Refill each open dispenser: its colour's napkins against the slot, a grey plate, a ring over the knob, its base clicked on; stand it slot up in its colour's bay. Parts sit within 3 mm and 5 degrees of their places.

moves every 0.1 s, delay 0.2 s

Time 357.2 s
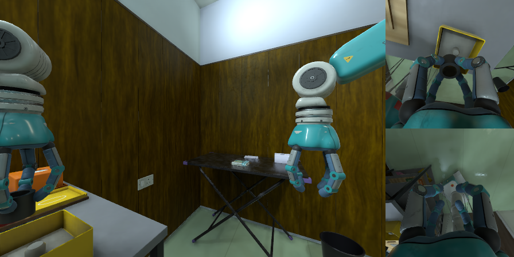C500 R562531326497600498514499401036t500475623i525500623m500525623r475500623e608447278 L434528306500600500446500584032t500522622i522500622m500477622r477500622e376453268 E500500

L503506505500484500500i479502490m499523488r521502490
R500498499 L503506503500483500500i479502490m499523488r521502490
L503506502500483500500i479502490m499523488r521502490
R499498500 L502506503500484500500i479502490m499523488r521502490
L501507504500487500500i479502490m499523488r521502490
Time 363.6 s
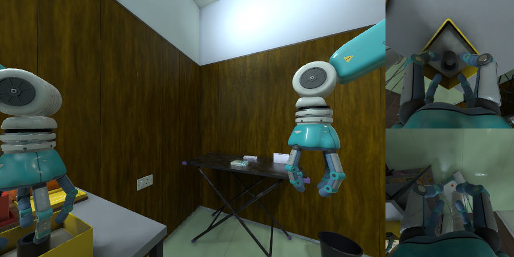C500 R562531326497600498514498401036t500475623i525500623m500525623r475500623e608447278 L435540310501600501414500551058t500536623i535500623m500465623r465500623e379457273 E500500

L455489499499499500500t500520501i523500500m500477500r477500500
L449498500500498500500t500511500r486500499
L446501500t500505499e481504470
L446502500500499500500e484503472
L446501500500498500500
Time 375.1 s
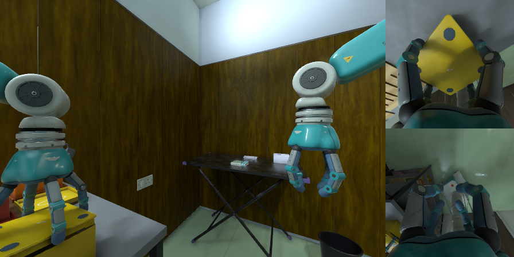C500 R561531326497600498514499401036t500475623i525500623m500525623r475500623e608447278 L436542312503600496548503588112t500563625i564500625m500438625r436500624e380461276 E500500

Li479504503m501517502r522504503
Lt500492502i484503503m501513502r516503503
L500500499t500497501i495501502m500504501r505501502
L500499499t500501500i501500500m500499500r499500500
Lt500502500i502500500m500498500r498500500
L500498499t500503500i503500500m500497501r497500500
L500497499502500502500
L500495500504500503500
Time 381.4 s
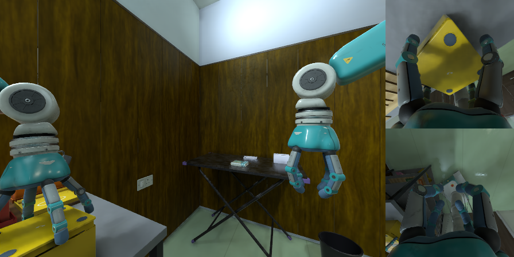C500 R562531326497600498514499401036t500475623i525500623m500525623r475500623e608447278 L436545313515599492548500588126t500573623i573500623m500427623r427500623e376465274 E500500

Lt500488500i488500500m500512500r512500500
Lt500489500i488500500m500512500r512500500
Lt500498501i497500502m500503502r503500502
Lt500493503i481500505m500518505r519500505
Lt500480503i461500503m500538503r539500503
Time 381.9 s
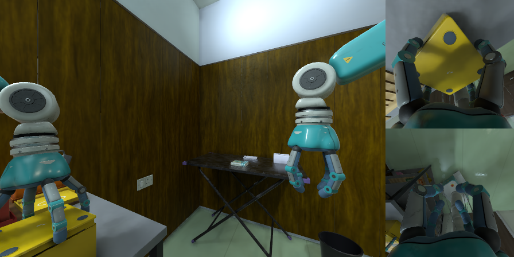C500 R561531326497600498514499401036t500475623i525500623m500525623r475500623e608447278 L436545313515599492548500588114t500562623i567500622m500434622r434500622e376464274 E500500

Lt500471501i450500498m500549498r550500498
hold
hold
Lm500548497
hold
Li451500497
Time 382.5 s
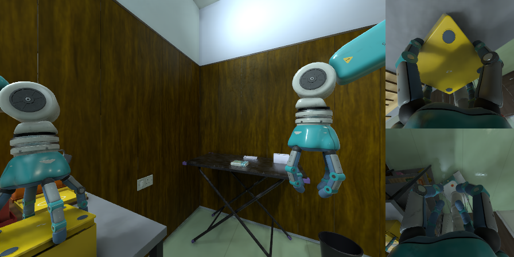C500 R562531326497600498514499401036t500475623i525500623m500525623r475500623e608447278 L436544313515599492548500588111t500560625i565500624m500436625r436500625e376464274 E500500

hold
Lt500486502i475500503m500525503r524500503
Lt500499500i500500501m500500501r500500501
Lt500501500i501500500m500499500r499500500
Lt500503500i502500500m500498500r498500500
Lt500503500i502500500m500498500r498500500
Lt500507500i503500500m500497500r497500500
Lt500507499i503500500m500496500r496500500
Lt500506498i503500499m500497499r496500499
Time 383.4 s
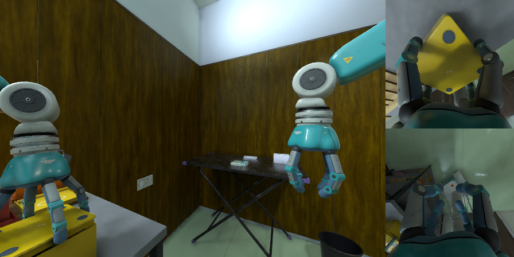C500 R561531326497600498514499401036t500475623i525500623m500525623r475500623e608447278 L436544313515599492548500588118t500564625i568500624m500433624r433500624e376464274 E500500

Lm500498499
Lt500502499
L500496500m500498499
L500493500499500499500
L500489500m500499500
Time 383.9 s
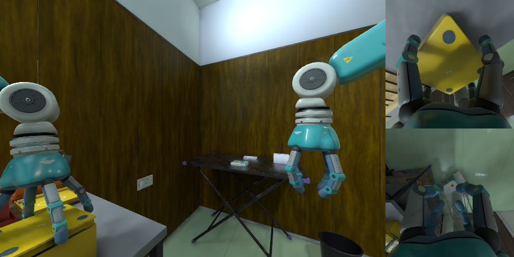C500 R561531326497600498514499401036t500475623i525500623m500525623r475500623e608447278 L436544313515599492548500588126t500572623i572500623m500428623r428500624e376464274 E500500

L500484500499501498500
L501483500500501500500
L501488499502500503500
L502493499504500507500
L502495498506500511500
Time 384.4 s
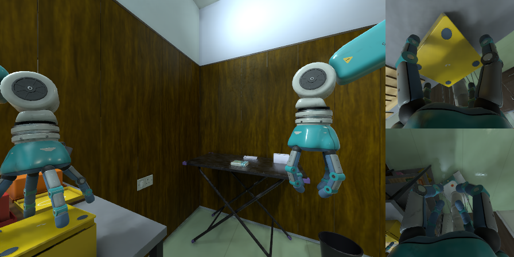C500 R562531326497600498514499401036t500475623i525500623m500525623r475500623e608447278 L436539313516598491549500587126t500572623i572500623m500427623r428500624e376462273 E500500

L502496498506502510500
L501497499504504506500
L500498499502508503500
L500499499500514501500
L500499499500517500500
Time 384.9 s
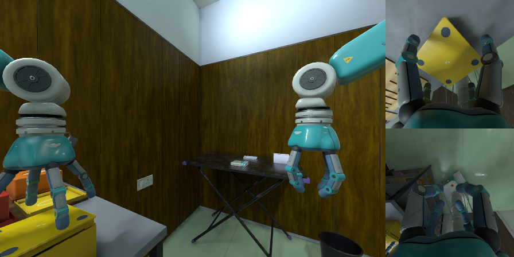C500 R561531326497600498514499401036t500475623i525500623m500525623r475500623e608447278 L436536313501600499552500585126t500572623i572500623m500427623r428500624e379459275 E500500

L499499499500518500500
L499499499500519500500
L500499499500519500500e501497500
L500498499501518500500
L501498499501518500500
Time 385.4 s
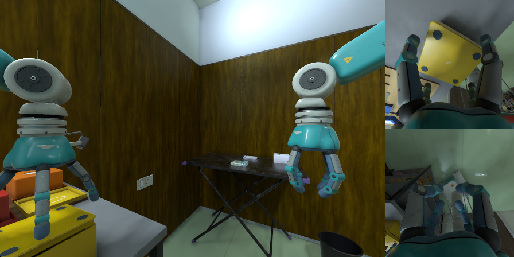C500 R561531326497600498514499401036t500475623i525500623m500525623r475500623e608447278 L436537313500600499575500566126t500572623i572500623m500427623r428500624e379460275 E500500

L500499499500518500500
L500499499500518500500
L500499499500515500500
L500499499500509500500
L500500500500504500500t500495500i495500500m500505500r504500500
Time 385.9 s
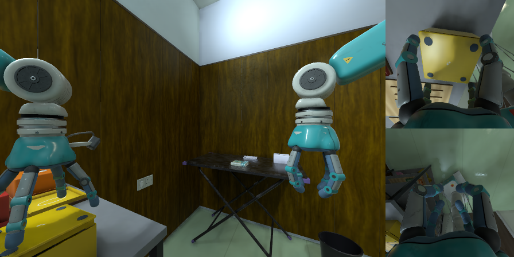C500 R562531326497600498514499401036t500475623i525500623m500525623r475500623e608447278 L436537313500600499594500534126t500572623i572500623m500427623r428500624e379460275 E500500

L500502500500502500500
L500505499i495500500r504500500
L500508499t500499500i499500500m500501500r501500500
L500509499t500495501i491500502m500509502r509500502
L500509499t500499501i497500501m500503501r502500501
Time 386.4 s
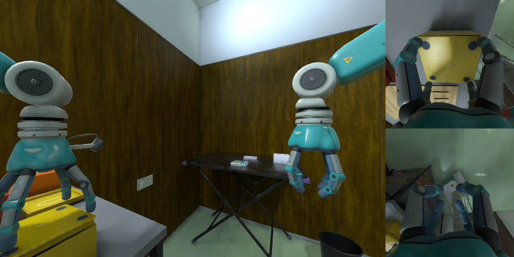C500 R561531326497600498514499401036t500475623i525500623m500525623r475500623e608447278 L436539313500600499596500527122t500567623i567500623m500432623r432500624e379461276 E500500

L500511499t500493502i488500502m500511502r512500502
L499513499t500494501i493500501m500507501r509500502
L499516499i492500501r509500502
L499518499t500494501i492500501m500509502r510500502
L498521500t500494501i490500501m500511502r512500502
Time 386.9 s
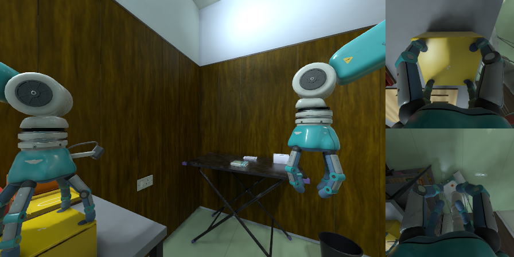C500 R561531326497600498514499401036t500475623i525500623m500525623r475500623e608447279 L436542313500600500596500527117t500565624i562500624m500435624r434500624e380463277 E500500

L498523500i489500502m500512503
L498524500t500496501i493500501m500508502r509500502
L499501502500500500500
hold
hold
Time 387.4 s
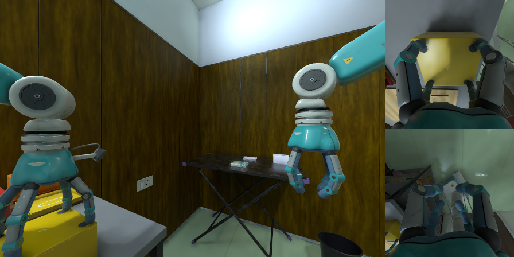C500 R561531326497600498514499401036t500475623i525500623m500525623r475500623e608447279 L437543314499600500596501527116t500564624i562500624m500435623r434500623e380464278 E500500

Lt500495500i494500501m500507501r510500501
Lr509500501
L499501500
hold
L499499499
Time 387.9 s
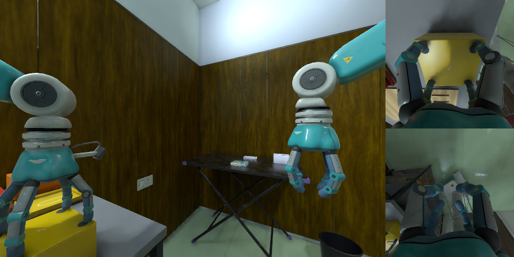C500 R561531326497600498514499401036t500475623i525500623m500525623r475500623e608447278 L437542314499600499596501527106t500559624i559500624m500440625r439500624e380463277 E500500

hold
L500499499m500503500
L500499499t500504500i502500500m500497500r498500500
L500499499t500511500i512500500m500488500r489500500
Lt500514499i517500498m500483498r484500498
